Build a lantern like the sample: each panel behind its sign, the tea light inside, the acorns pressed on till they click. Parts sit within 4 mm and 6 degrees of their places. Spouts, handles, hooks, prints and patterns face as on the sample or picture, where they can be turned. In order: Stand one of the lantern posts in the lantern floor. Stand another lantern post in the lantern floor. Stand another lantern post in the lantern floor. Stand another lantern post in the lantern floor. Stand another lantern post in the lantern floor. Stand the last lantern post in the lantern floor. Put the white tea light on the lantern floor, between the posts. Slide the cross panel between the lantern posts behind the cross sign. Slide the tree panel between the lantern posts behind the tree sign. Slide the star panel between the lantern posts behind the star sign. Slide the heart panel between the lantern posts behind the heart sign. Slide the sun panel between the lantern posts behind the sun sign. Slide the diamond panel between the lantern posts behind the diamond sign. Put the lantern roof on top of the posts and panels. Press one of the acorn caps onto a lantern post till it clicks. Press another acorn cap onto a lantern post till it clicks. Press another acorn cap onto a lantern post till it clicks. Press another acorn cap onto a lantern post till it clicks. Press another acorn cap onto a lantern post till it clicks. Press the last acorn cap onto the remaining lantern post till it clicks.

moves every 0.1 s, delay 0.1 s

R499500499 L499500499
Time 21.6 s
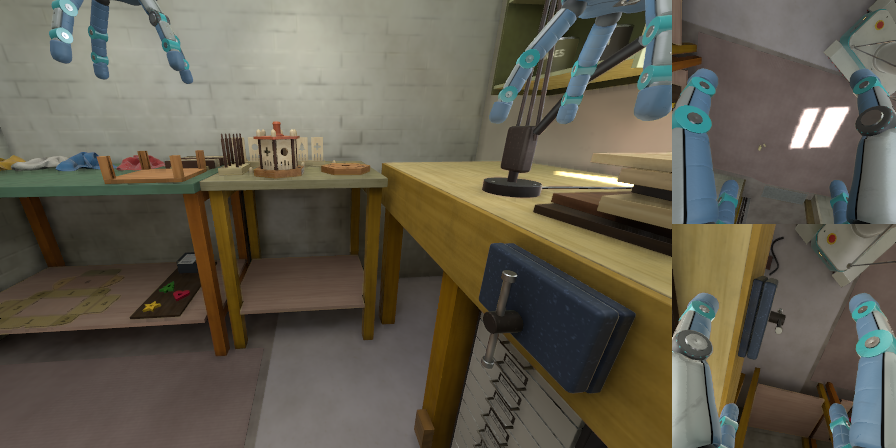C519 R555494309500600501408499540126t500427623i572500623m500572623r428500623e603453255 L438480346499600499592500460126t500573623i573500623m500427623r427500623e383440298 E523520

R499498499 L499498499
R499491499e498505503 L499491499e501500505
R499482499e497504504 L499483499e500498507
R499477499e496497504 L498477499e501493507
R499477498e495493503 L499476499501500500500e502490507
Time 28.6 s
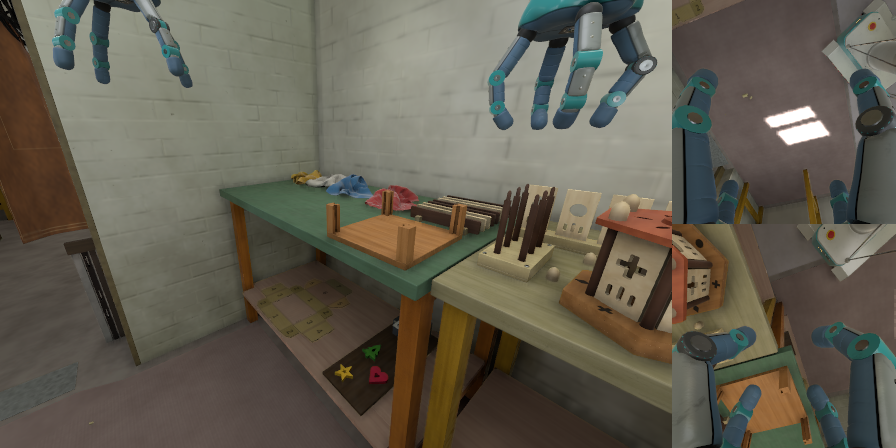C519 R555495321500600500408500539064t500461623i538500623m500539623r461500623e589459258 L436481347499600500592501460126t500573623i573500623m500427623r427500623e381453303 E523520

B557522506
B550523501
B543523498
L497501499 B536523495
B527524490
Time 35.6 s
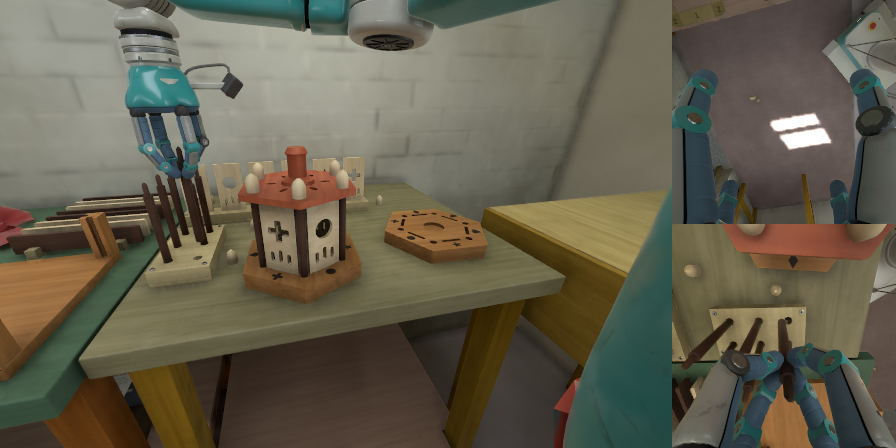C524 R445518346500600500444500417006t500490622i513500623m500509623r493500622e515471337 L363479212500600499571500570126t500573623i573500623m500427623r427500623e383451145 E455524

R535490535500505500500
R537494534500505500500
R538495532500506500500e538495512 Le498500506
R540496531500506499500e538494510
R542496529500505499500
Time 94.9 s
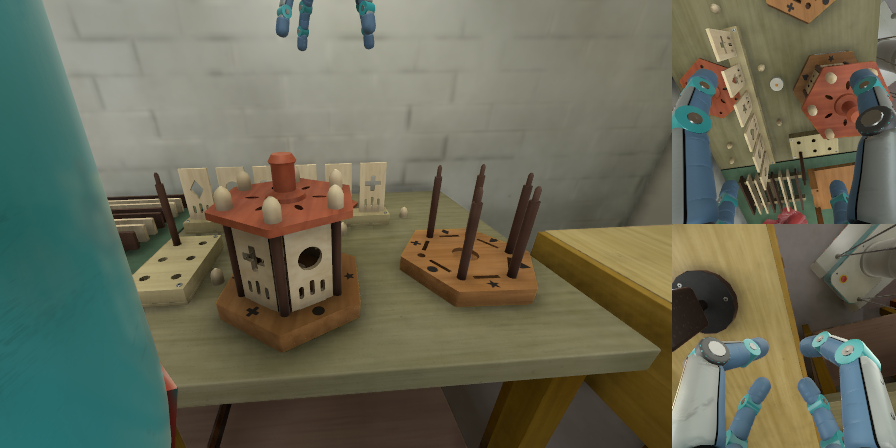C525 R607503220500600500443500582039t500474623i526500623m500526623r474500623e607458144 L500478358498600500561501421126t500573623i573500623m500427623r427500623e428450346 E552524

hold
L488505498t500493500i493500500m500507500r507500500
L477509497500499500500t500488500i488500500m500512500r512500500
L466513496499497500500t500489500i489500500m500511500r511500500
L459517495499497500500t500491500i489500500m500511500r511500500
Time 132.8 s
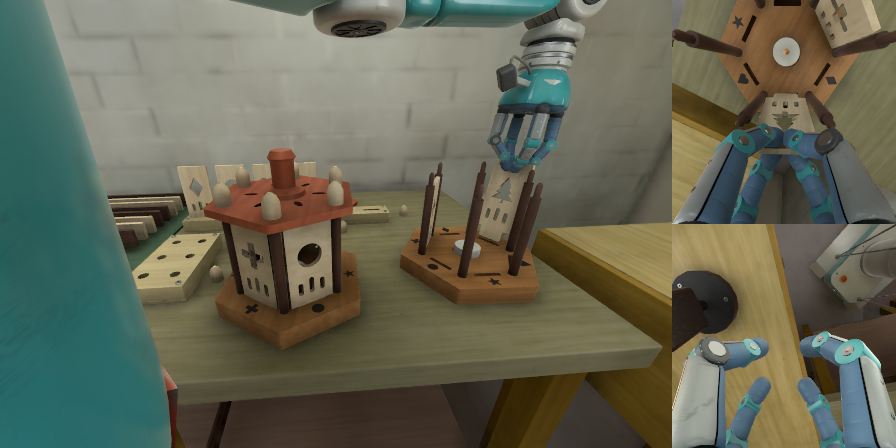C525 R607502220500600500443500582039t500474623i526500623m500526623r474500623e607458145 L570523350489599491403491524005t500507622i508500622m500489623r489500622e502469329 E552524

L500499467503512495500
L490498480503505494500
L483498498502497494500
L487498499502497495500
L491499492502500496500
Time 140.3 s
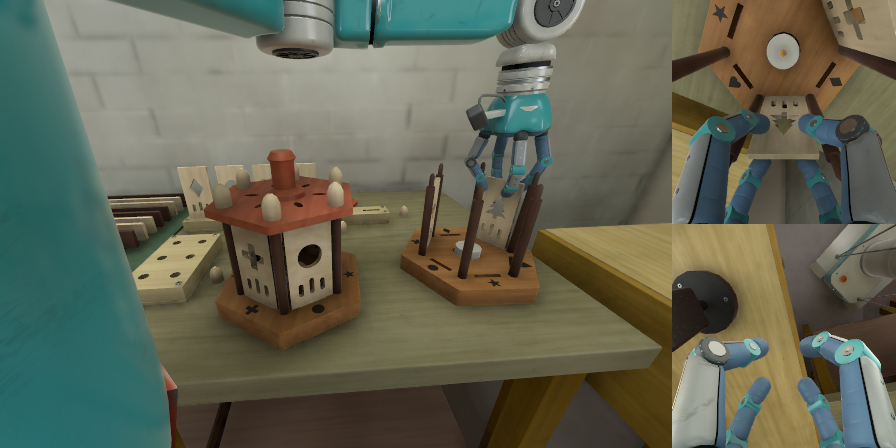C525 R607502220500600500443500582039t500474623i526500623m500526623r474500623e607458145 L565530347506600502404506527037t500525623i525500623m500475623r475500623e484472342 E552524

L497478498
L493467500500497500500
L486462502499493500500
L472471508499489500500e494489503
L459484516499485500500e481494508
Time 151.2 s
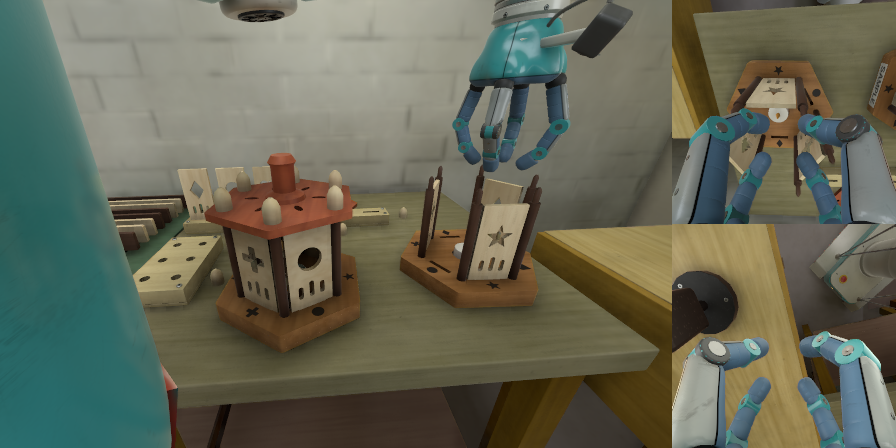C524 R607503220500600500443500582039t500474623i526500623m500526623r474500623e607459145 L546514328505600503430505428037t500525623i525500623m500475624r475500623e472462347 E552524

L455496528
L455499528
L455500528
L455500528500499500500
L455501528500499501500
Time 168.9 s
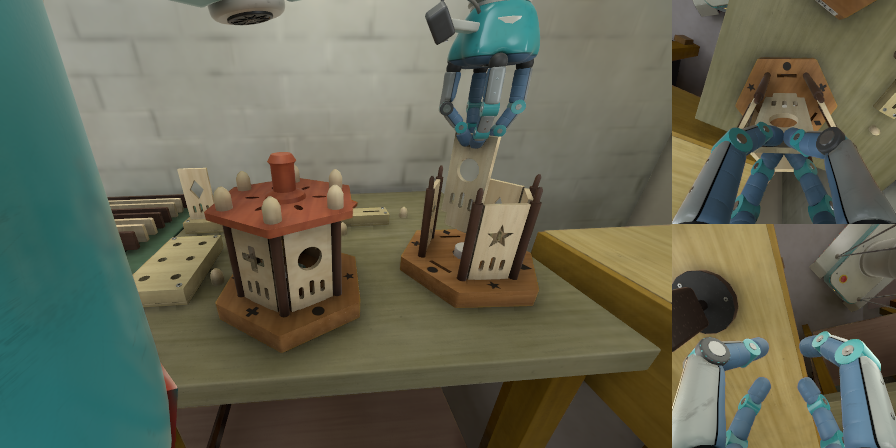C525 R607503220500600500443500582039t500474623i526500623m500526623r474500623e607458144 L543513332501600501403501524005t500509622i510500622m500491623r490500623e468462348 E552524

L498526499
L498513499
L498504499
L498500499
hold
hold
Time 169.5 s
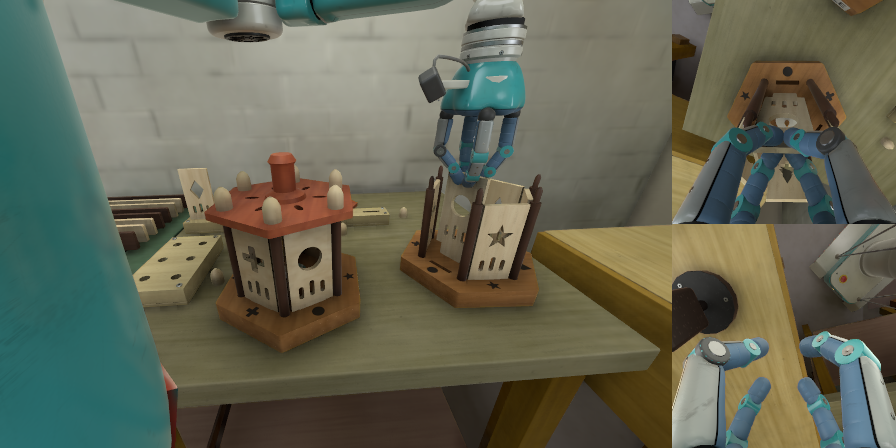C525 R607503220500600500443500582039t500474623i526500623m500526623r474500623e607458144 L543522332501600501403501524005t500509622i510500622m500491623r490500623e467467348 E552524

hold
hold
L498499499
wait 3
L496502501497500503500
L493504503493500506500
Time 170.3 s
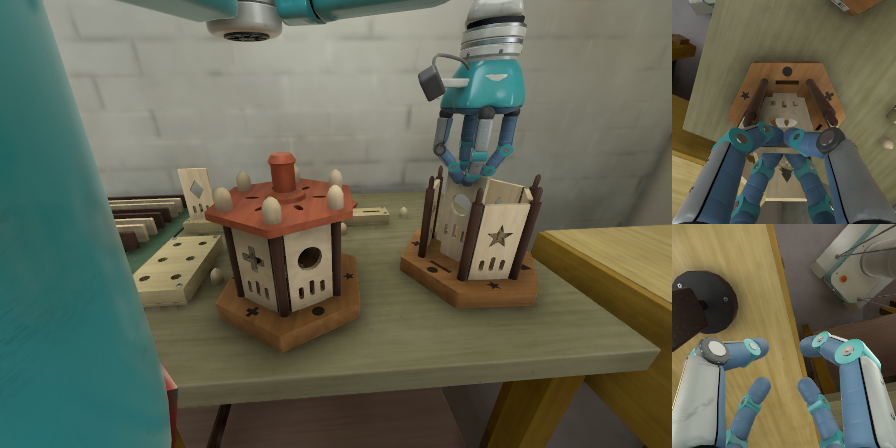C525 R607503220500600500443500582039t500474623i526500623m500526623r474500623e607458144 L543522333501600500403501524005t500509622i510500622m500491623r490500623e467466348 E552524

L497507504492500508500
L503509504494500509500
L504508502496500507500
L502506500498500504500
L499505499
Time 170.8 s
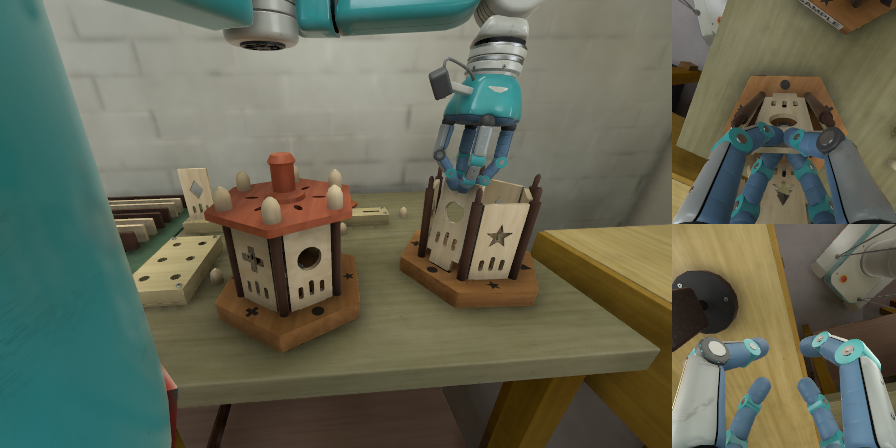C525 R607503220500600500443500582039t500474623i526500623m500526623r474500623e607458144 L543525335486598489404489525005t500509622i510500622m500491623r490500623e473469347 E552524

L499504499t500479485i470501476r531501475
L502504501
L504503503
L501502501501499498500
L495501498503500495500
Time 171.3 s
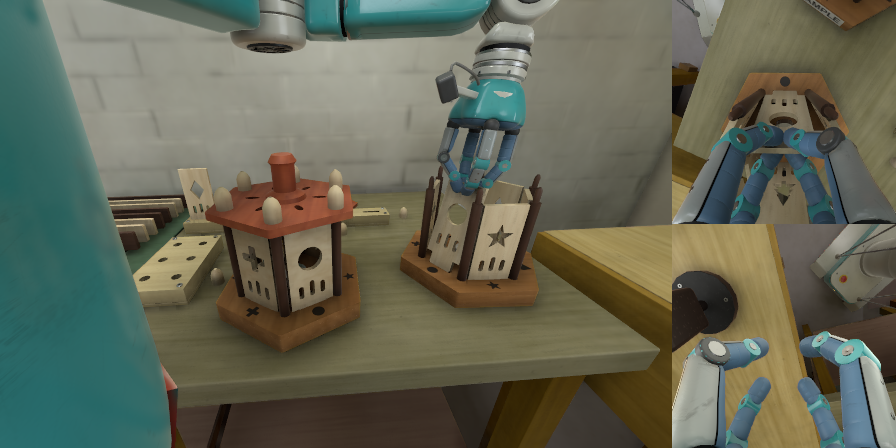C524 R607503220500600500443500582039t500474623i526500623m500526623r474500623e607458145 L545526335486598489404489525005t500508622i510500622m500490623r490500623e475470346 E552524

L487501493506500490500
L482503490508500487500
L484508491506500490500
L490511494503500494500
L495509497
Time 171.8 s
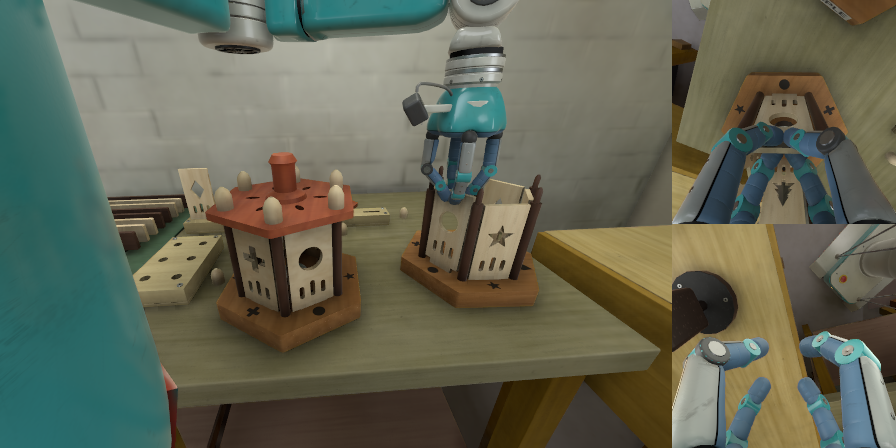C524 R607503220500600500443500582039t500474623i526500623m500526623r474500623e607458145 L539529332502600499403502525005t500509622i510500622m500491623r490500623e464470349 E552524

hold
hold
hold
L498501499t500484489i476501483m500525481r525501482
Lt500494497i491500495m500510495r509500495
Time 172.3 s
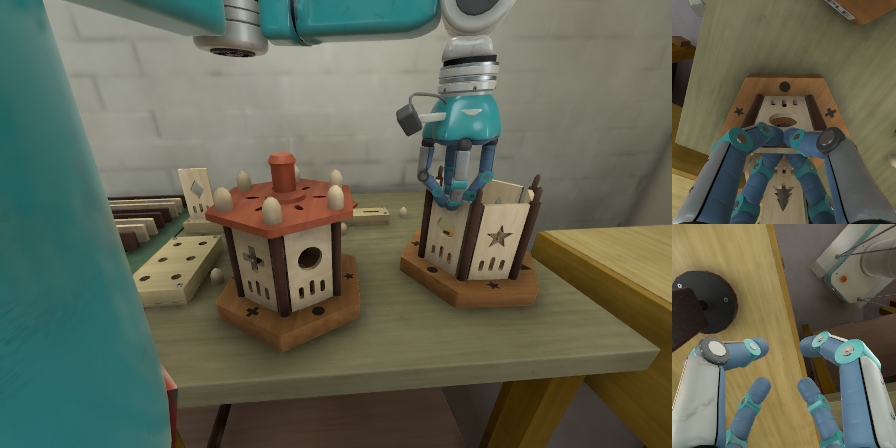C524 R607503220500600500443500582039t500474623i526500623m500526623r474500623e607458145 L539530332503600499403503525005t500509622i510500622m500491623r490500623e463471350 E552524

Lt500501500i501500500m500499500r499500500
Lt500502500i502500500m500498500r498500500
Lt500503500i503500500m500497500r497500500
Lt500504500i504500500m500496500r497500500
Lt500513500i513500500m500487500r487500500
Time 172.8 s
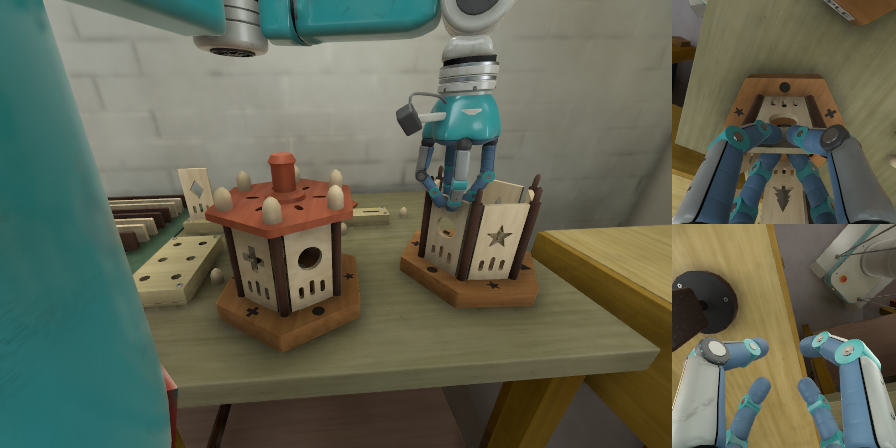C525 R607503220500600500443500582039t500474623i526500623m500526623r474500623e607458145 L539530332503600499403503525012t500512623i513500623m500487623r487500623e463471350 E552524

Lt500514500i514500500m500487499r486500499
Lt500509500i509500500m500491500r490500500
Lr496500500
hold
hold
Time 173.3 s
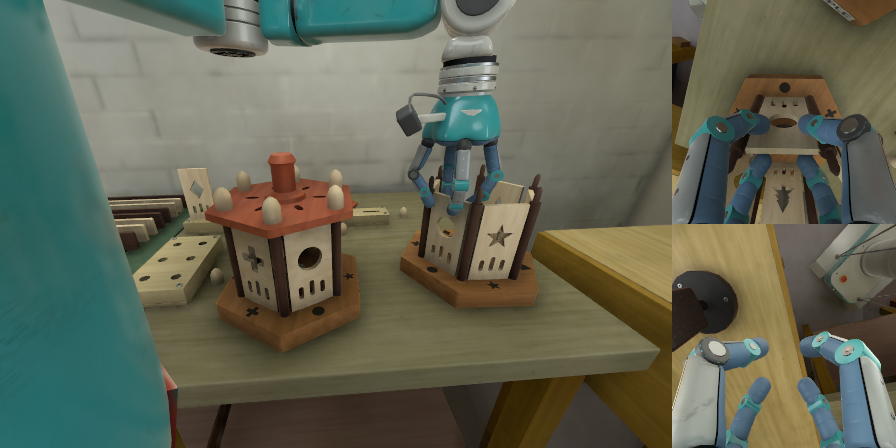C525 R607503220500600500443500582039t500474623i526500623m500526623r474500623e607458144 L539530332503600499403503525036t500525623i524500623m500475623r475500623e463471350 E552524

L498498499
L498488499
L497476499500499500500
L491466501500497500500
L483462505500494500500e498482499
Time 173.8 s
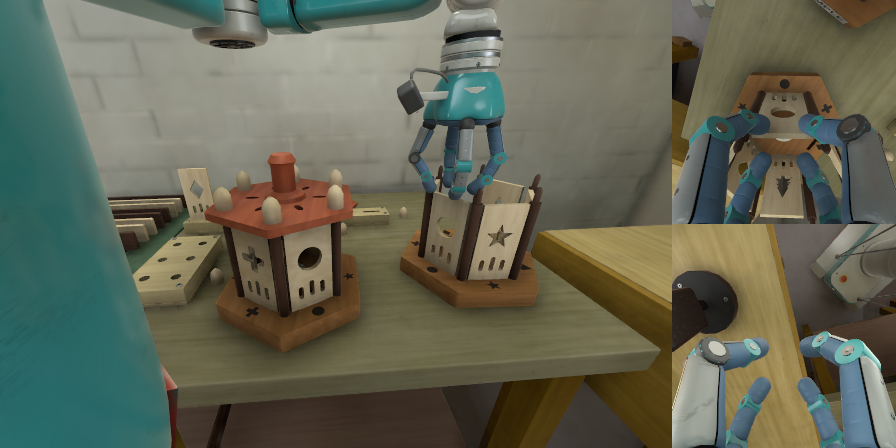C525 R607503220500600500443500582039t500474623i526500623m500526623r474500623e607458144 L538523332503600499403503524037t500525623i524500623m500475623r475500623e462468350 E552524

L469472512500491500500
L456485518500488500500
L450494520499487500500
L449498521499487500500
L449499521500487501500
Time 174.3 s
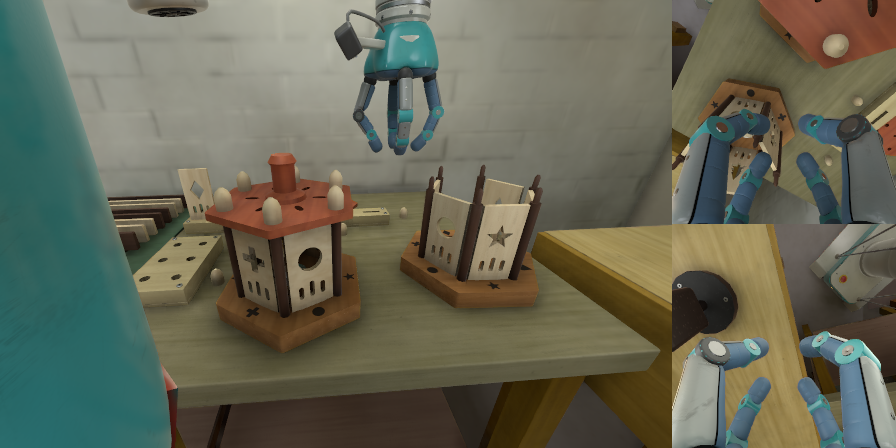C525 R607503220500600500443500582039t500474623i526500623m500526623r474500623e607459144 L518512341503600499400503504037t500525623i524500623m500475623r475500623e443459350 E552524

L449500520500486501500
L449501521500486500500
L449501521500487500500
L449500522500487500500
L449500521500487501500
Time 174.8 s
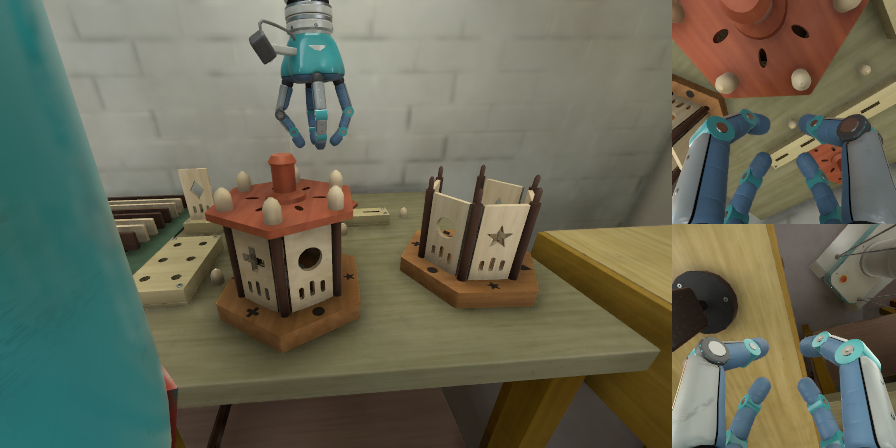C525 R607503220500600500443500582039t500474623i526500623m500526623r474500623e607459144 L491512353502600500402502478037t500525623i524500623m500475623r475500623e415453342 E552524

L449501521500487501500
L449501522500487500500
L448501522500487500500
L448501521500487500500
L449501521500487500500
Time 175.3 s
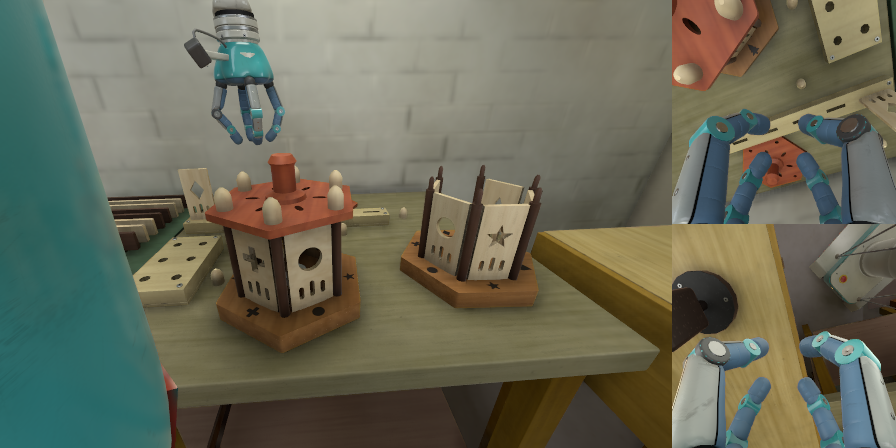C524 R607503220500600500443500582039t500474623i526500623m500526623r474500623e607459145 L464511365501600500411501454037t500525623i524500623m500475623r475500623e398443327 E552524

L449502521500487500500e498504500
L449503521500487501500
L450504522500487501500
L452510520500487501500
L457515518500488500500
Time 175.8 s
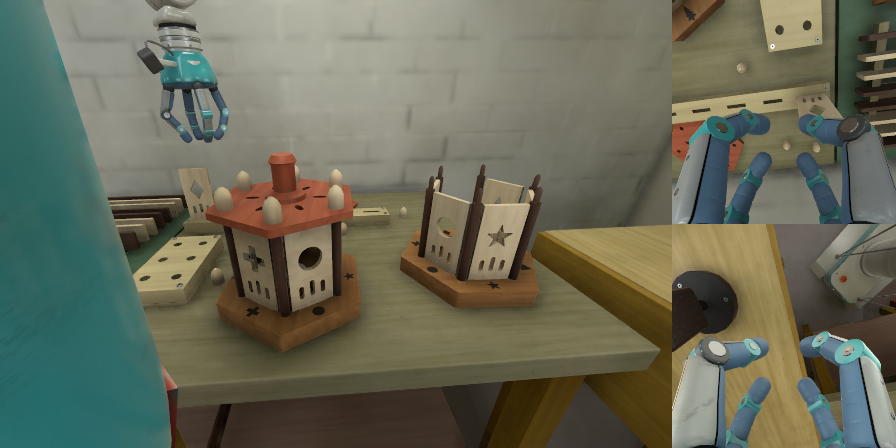C524 R607503220500600500443500582039t500474623i526500623m500526623r474500623e607458145 L438512378501600500426501433037t500525623i524500623m500475623r475500623e391439317 E552524

L471519512501492500500
L486521505501496500500
L495514501
hold
hold
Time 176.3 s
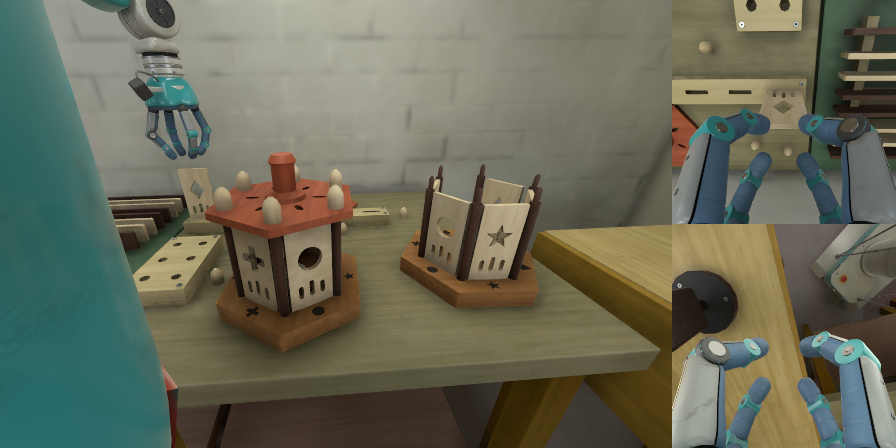C525 R607503220500600500443500582039t500474623i526500623m500526623r474500623e607458145 L428520382501600501433501426037t500525623i524500623m500475623r475500623e391439317 E552524

hold
hold
hold
L498503500
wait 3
L498511500499499500500t500496500i496500500m500505500r504500500
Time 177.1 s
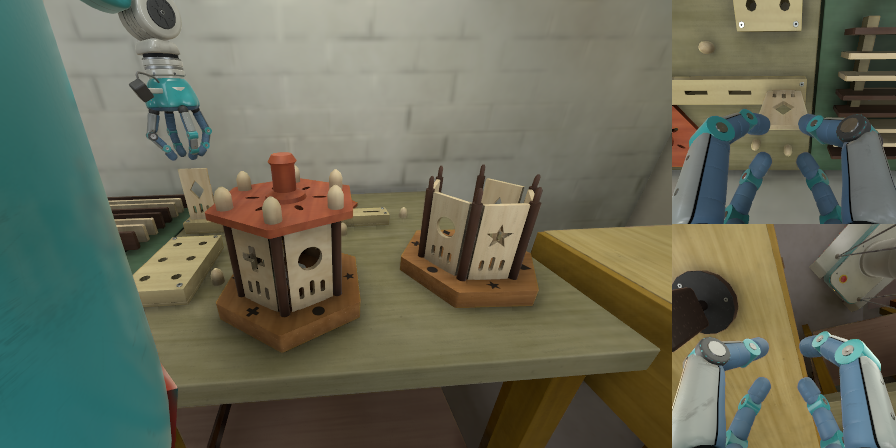C524 R607503220500600500443500582039t500474623i526500623m500526623r474500623e607458145 L428520382500600501433501426037t500525623i524500623m500475623r475500623e391439318 E552524

L499521501
L499523501t500496500m500505500r504500500
L499519500t500496500i496500500m500505500r504500500
L498511499t500496500i496500500m500505500r504500500
Lt500496500i496500500m500505499r504500500
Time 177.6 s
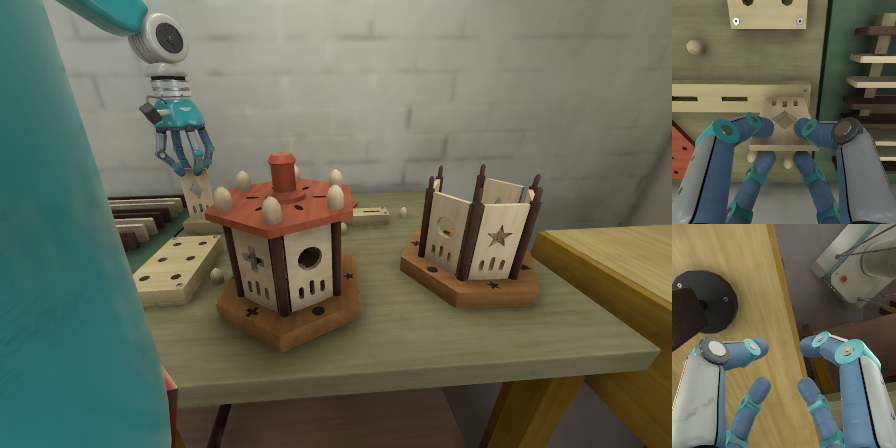C525 R607503220500600500443500582039t500474623i526500623m500526623r474500623e607458145 L428529382500600500434500425025t500520623i520500623m500481623r480500623e393441321 E552524

Lt500496500i496500500m500506499r504500500
Lt500496500i496500500m500505500r504500500
Lt500496500i496500500m500504500r505500500
Lt500496500i496500500m500504500r505500500
Lt500496500i496500500m500505500r505500500
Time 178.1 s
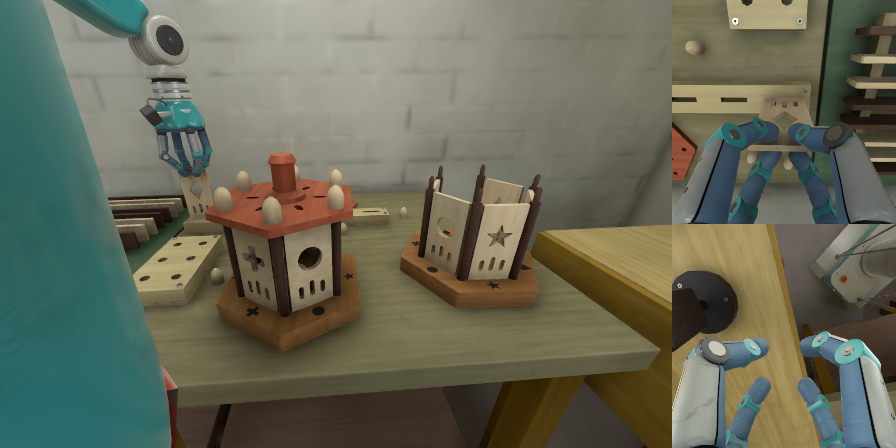C524 R607503220500600500443500582039t500474623i526500623m500526623r474500623e607458145 L428529382500600500434500425012t500514623i514500623m500488623r486500623e393441321 E552524

Lt500495500i495500500m500501500r505500500
Lt500499500i499500500m500501500r502500500
L498502500t500491494i487500492m500515491r513500492
Lt500483489i476500483m500527481r525500482
L498500500t500477484i469500475m500533473r532500474
L497492500t500479485i471500477m500531474r529500476
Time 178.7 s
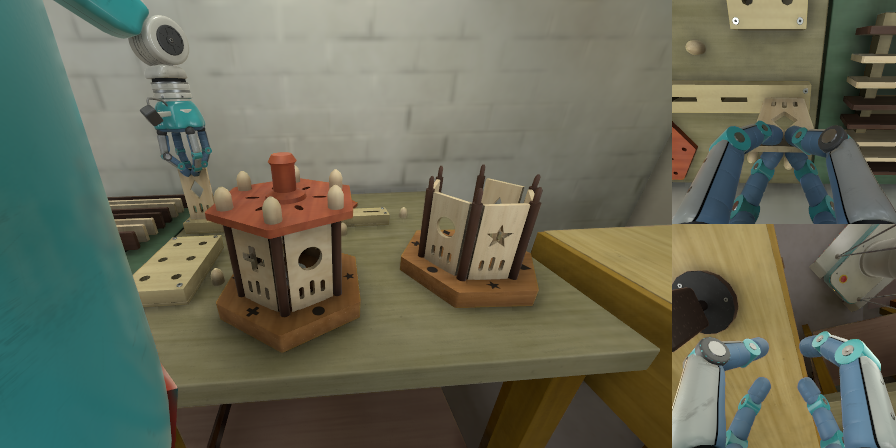C524 R607503220500600500443500582039t500474623i526500623m500526623r474500623e607458145 L428529382500600500434500425006t500510622i511500622m500491623r490500622e393441321 E552524

L498483499
L503471498
L510462496
L524465494
L537473493500501500500
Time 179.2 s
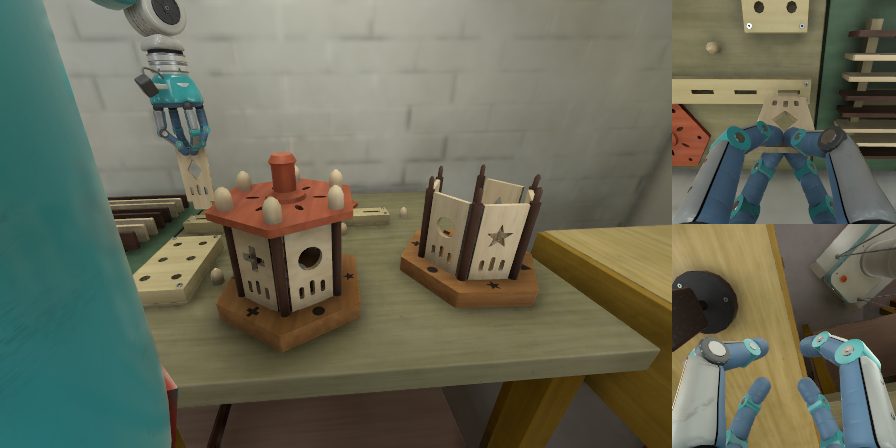C524 R607503220500600500443500582039t500474623i526500623m500526623r474500623e607458145 L431517382500600500434501425005t500509622i510500622m500491622r491500622e392439318 E552524

L545481492
L547485492
L548488491500501500500
L548489490
L548490490
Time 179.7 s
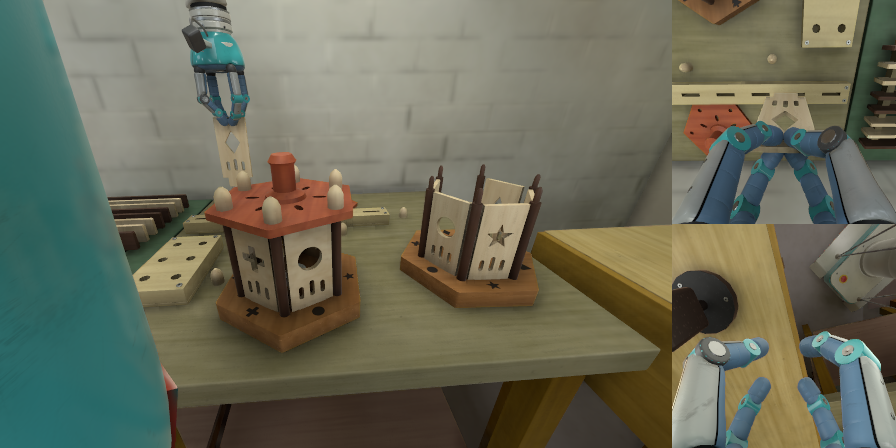C525 R607503220500600500443500582039t500474623i526500623m500526623r474500623e607458145 L456505377500600500433500426005t500509622i510500622m500491622r491500622e396442325 E552524

L548491491
L549491491e549523541
L549490491500501499500
L549489491
L548490490
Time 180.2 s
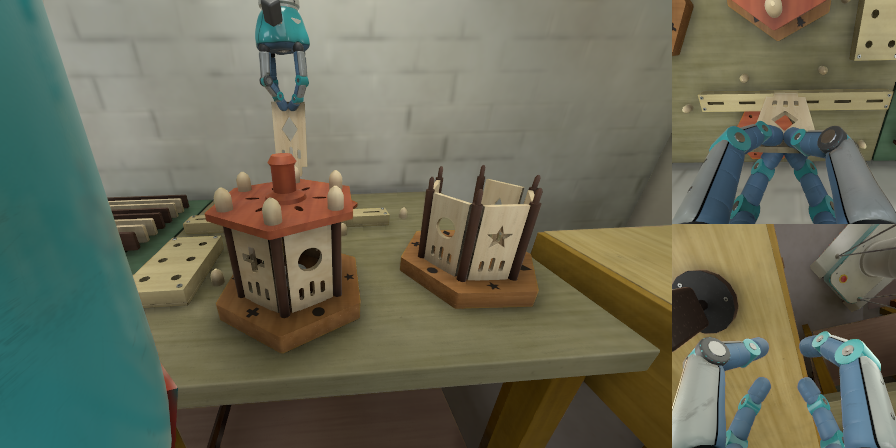C525 R607503220500600500443500582039t500474623i526500623m500526623r474500623e607459144 L484499372500600501432500427005t500509622i510500622m500491622r491500622e412450339 E552524

L549490491
L549490491500501499500
L549490490
L549490490
L549490490
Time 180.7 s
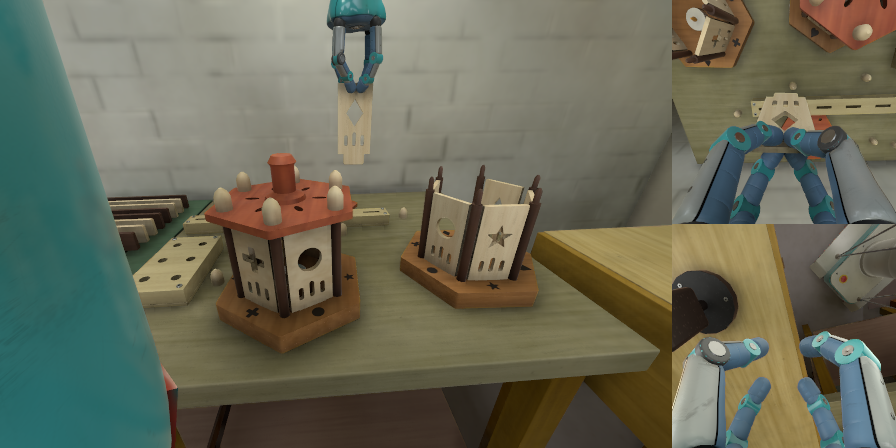C525 R607503220500600500443500582039t500474623i526500623m500526623r474500623e607459144 L512493367500600500431500428005t500509622i510500622m500491622r491500622e437455349 E552524

L549491489500501499500
L549494489e573500491
L549498490e572499485
L545509490
L537523491500501499500
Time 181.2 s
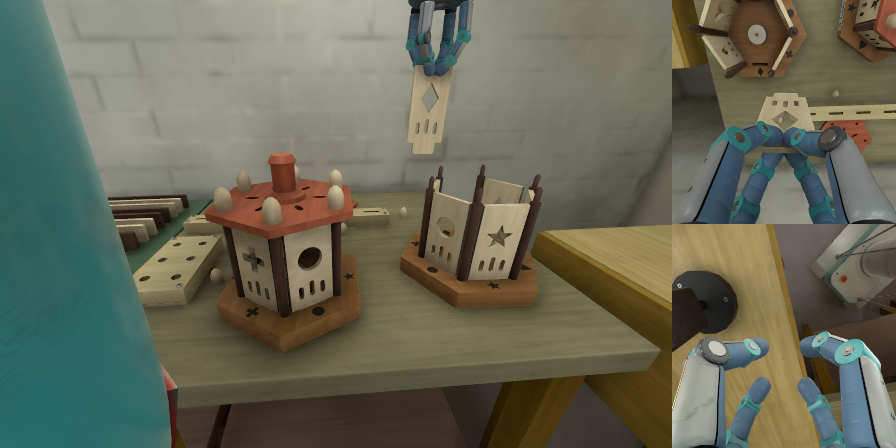C525 R607503220500600500443500582039t500474623i526500623m500526623r474500623e607458144 L541489361500600501430500428005t500509622i510500622m500491622r491500622e466453347 E552524

L521538495
L505549499
L497552500
L497549499
L498539498i471499477r529499477
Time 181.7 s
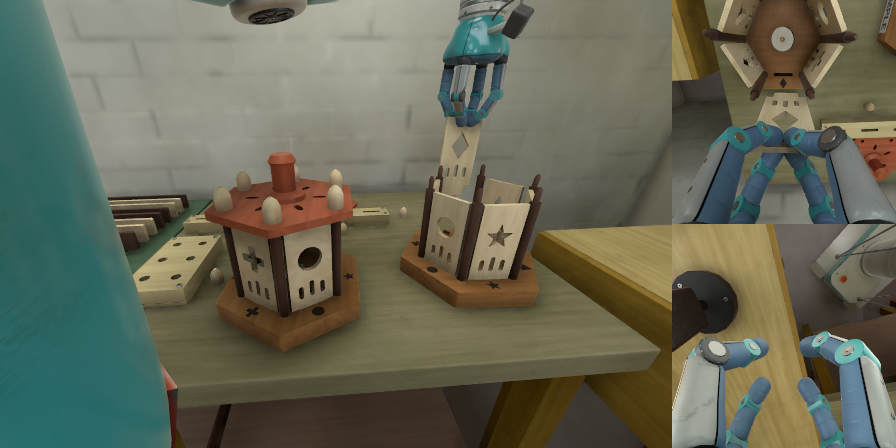C525 R607503220500600500443500582039t500474623i526500623m500526623r474500623e607458144 L551509359500600501430501429005t500509622i510500622m500491622r491500622e475463346 E552524

L498527498
L498513499e520509492
L498504499i471499477r529499477e522503492
Li471499477r529499477
Li471499477r529499477
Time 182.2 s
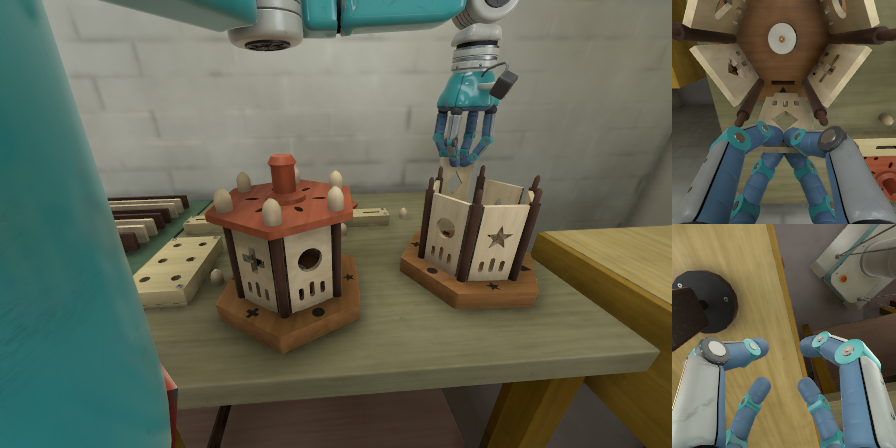C524 R607503220500600500443500582039t500474623i526500623m500526623r474500623e607458144 L552522359501600501430501429005t500509622i510500622m500491622r491500622e474469346 E552524

Li471499477r529499477
L497500498500500500500i471499477r529499477
L497500498i471499477m500531473r529499477
Li471498477r529498477
Li471498477r529498477
Li471498477r529498477
L498500498i471498477r529498477
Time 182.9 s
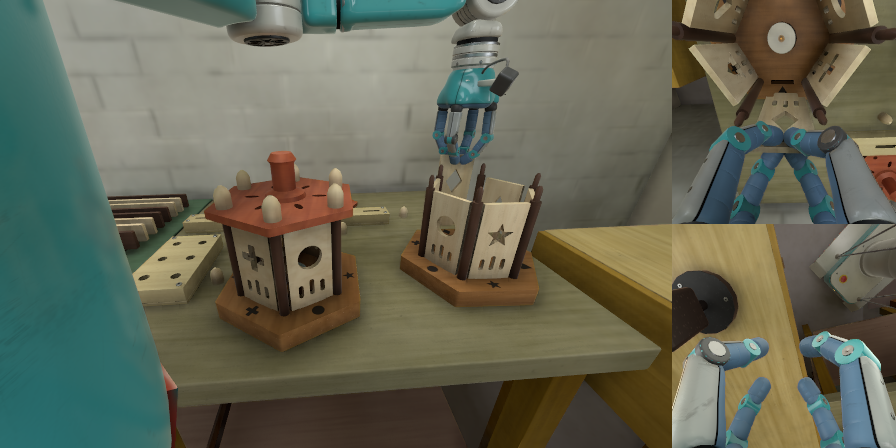C525 R607503220500600500443500582039t500474623i526500623m500526623r474500623e607458144 L551521359500600501430501429005t500509622i510500622m500491622r491500622e474468346 E552524

Li471498477r529498477
L498501497498499499500i471498477r529498477
L499503495495499498500i471498477r529498477
L499506498491499497500i471498477r529498477
L499508501488500498500i471498477r529498477
L498508502490501499500i471498477r529498477
L497507499494502500500i471498477r529498477
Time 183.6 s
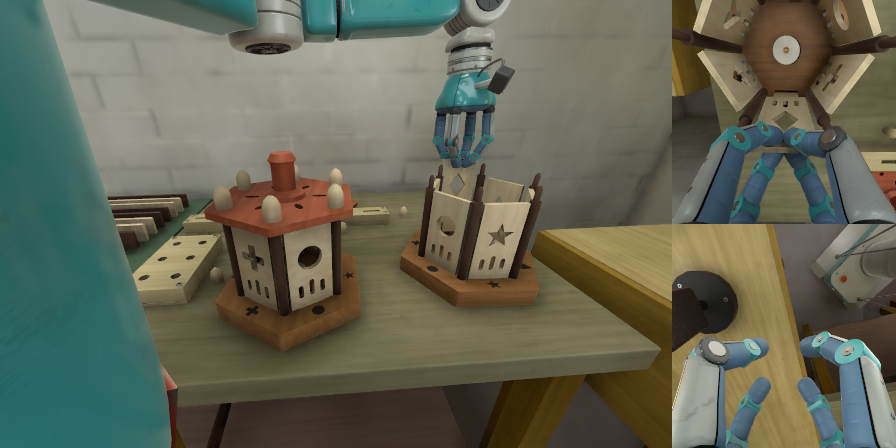C525 R607503220500600500443500582039t500474623i526500623m500526623r474500623e607458144 L552523359503599488431494428005t500509622i510500622m500491622r491500622e475471346 E552524

L498505496497502500500i471498477r529498477
L499505495i471498477r529498477
L498503496i471498477r529498477
L498501499i471498477r529498477
L498501499502502499500i471498477r529498477
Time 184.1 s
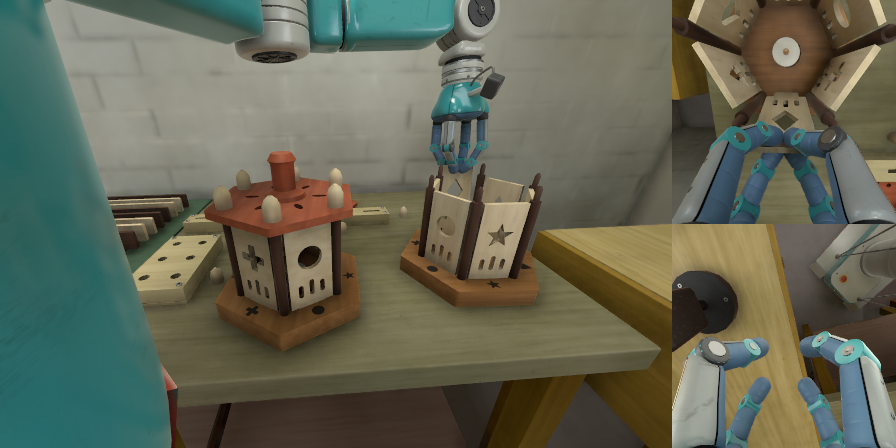C525 R607503220500600500443500582039t500474623i526500623m500526623r474500623e607458144 L552526361503598482431489429005t500509622i510500622m500491622r491500622e476473346 E552524

L498500494504502499500t500481486i471498477r529498477
L498500488508501500500i471498477r529498477
L498500482513500501500i471498477r529498477
L498504480514500500500i471498477r529498477
L499511484509500500500i471498477r529498477
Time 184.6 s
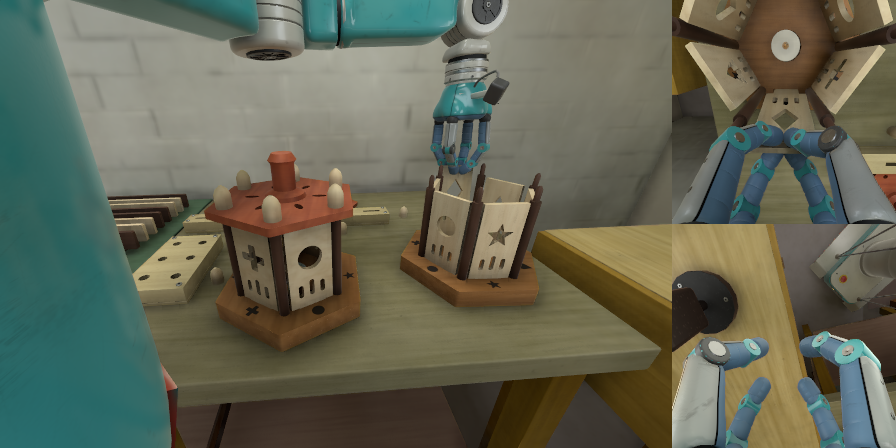C525 R607503220500600500443500582039t500474623i526500623m500526623r474500623e607458144 L552526359502600494431497428005t500509621i510500622m500491622r491500622e474472347 E552524

L498511491504500500500i471498477r528498477
L498506496i471498477r528498477
Li471498477r528498477
Li471498477r528498477
Li471497477r528497477
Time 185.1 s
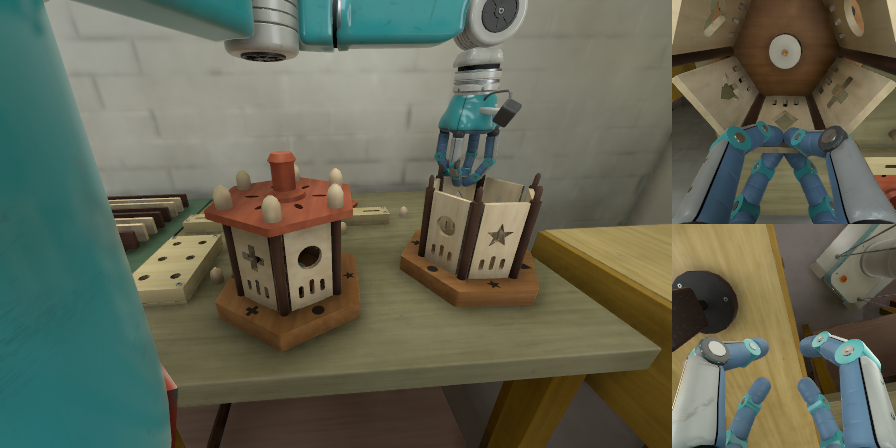C525 R607503220500600500443500582039t500474623i526500623m500526623r474500623e607458145 L552529355503600503430504428005t500509622i510500622m500491622r491500622e473472347 E552524

Lt500490494i484498490m500518489r516498490
Lt500499500i499500500m500501500r501500500
Lt500501500i501500500m500499500r499500500
Lt500502500i503500500m500497500r498500500
Lt500503499i504500499m500497499r497500499
Lt500506500i507500500m500492500r493500500
Lt500508500i508500501m500491500r492500500
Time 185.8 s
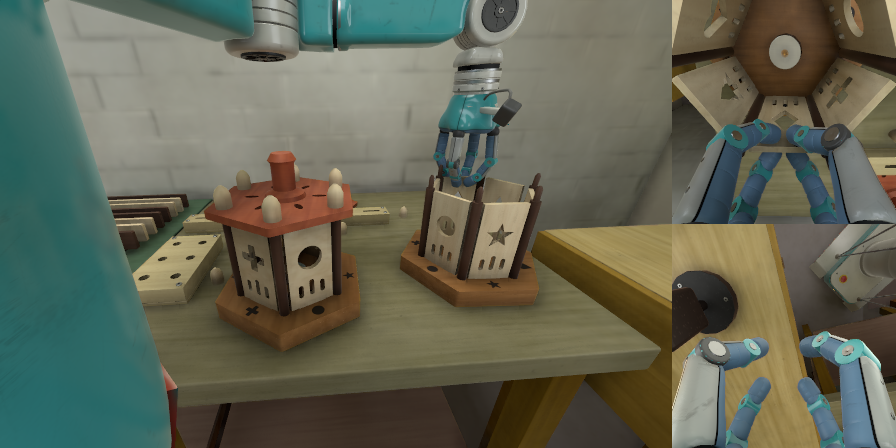C525 R607503220500600500443500582039t500474623i526500623m500526623r474500623e607458144 L552529355503600502430504428012t500513622i513500622m500488623r488500622e473472347 E552524

Lt500506501i505500501m500494500
Lt500503501r497500501
hold
hold
hold
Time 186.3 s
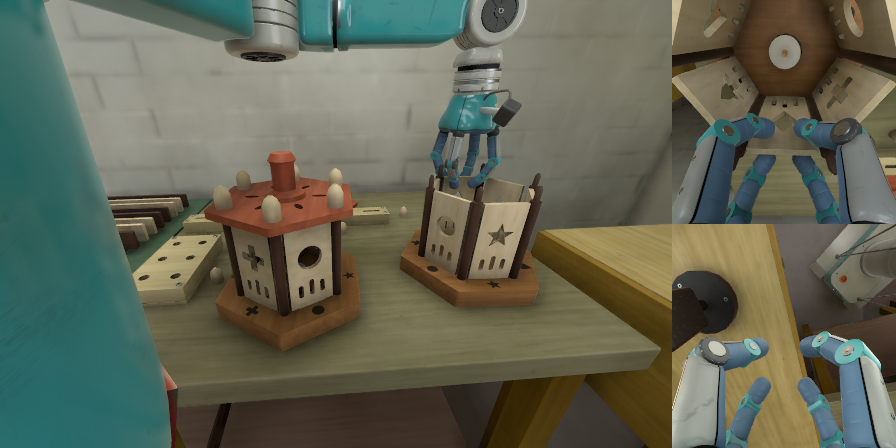C525 R607503220500600500443500582039t500474623i526500623m500526623r474500623e607458144 L552529355503600502430504428026t500520623i520500623m500480623r480500623e473472347 E552524

L498494498m500500501
L498482498
L500470497
Re504506514 L503460494500502500500e526483489
L512462486499505501500
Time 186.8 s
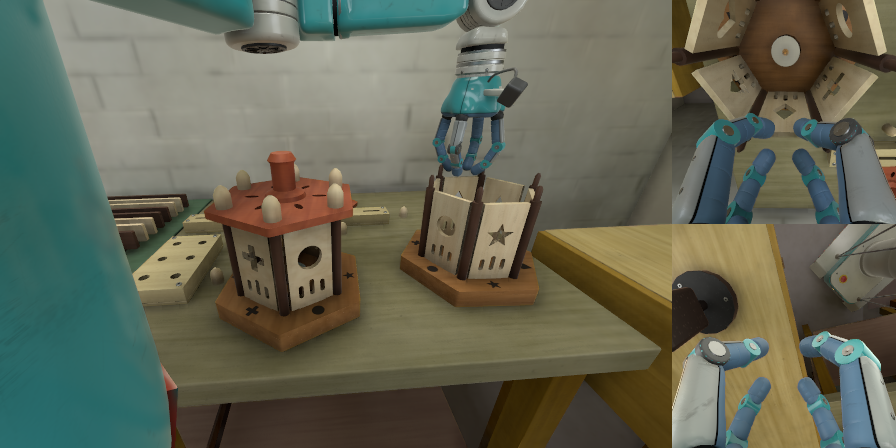C525 R607503220500600500443500582039t500474623i526500623m500526623r474500623e607458144 L552522355503600503430504428027t500520623i520500623m500480623r480500623e473469347 E552524

L526473475499507501500
L533490468499508501500
L533503466499509501500
L524513473499508501500
L511520485500505501500
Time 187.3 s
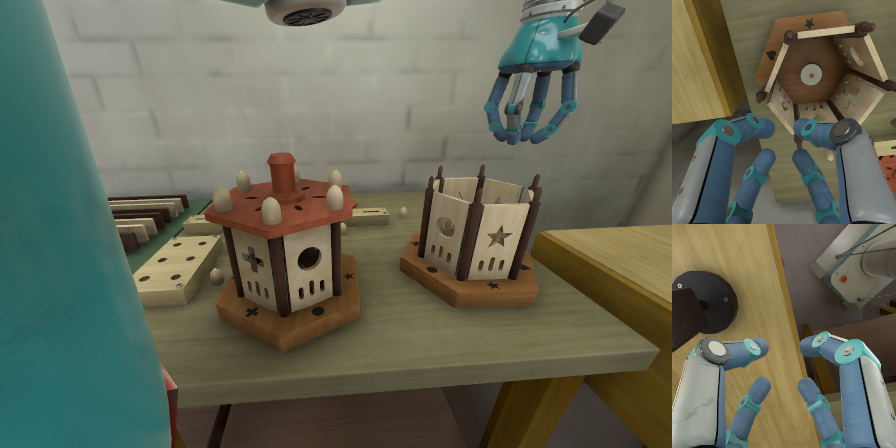C525 R607503220500600500443500582039t500474623i526500623m500526623r474500623e607459144 L566511342501600501421501438026t500520623i520500623m500480624r480500623e489464339 E552524

L501518494
L498509497
L497502497
hold
hold
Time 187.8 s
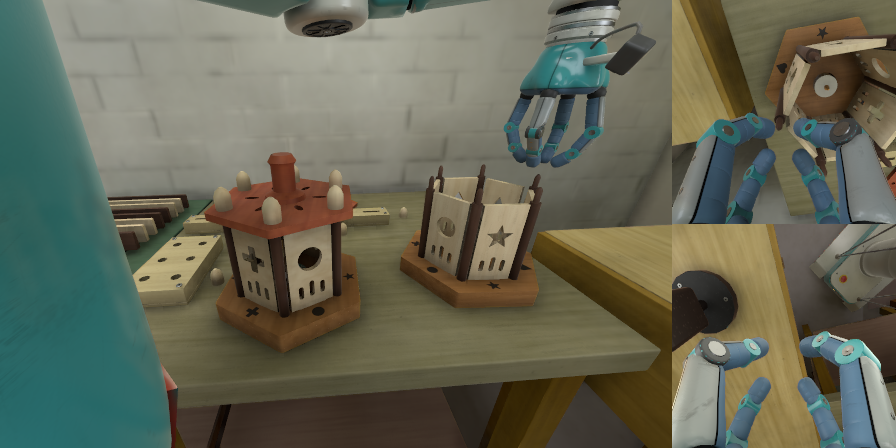C525 R607503220500600500443500582039t500474623i526500623m500526623r474500623e607459144 L570518339499600501419500441026t500520623i520500623m500480624r480500623e493467336 E552524

hold
hold
L498500496
hold
hold
hold
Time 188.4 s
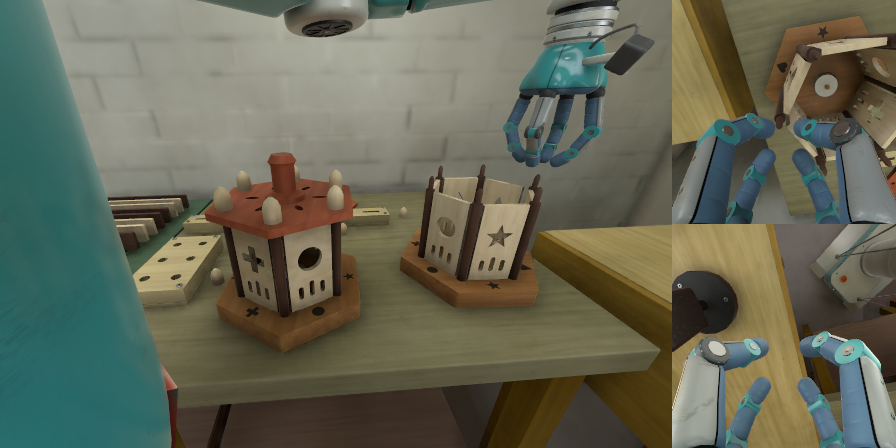C525 R607503220500600500443500582039t500474623i526500623m500526623r474500623e607459144 L570517339500600501419500441026t500520623i520500623m500480624r480500623e493467336 E552524

L498508494t500495500i496500501m500506500r505500500
L499516493499502499500
L499518493t500495500i495500500m500506500r505500500
L499515494t500495500i494500500m500506500r506500500
L499509495t500495500i494500500m500506500r506500500
Lt500495500i494500500m500507499r506500500
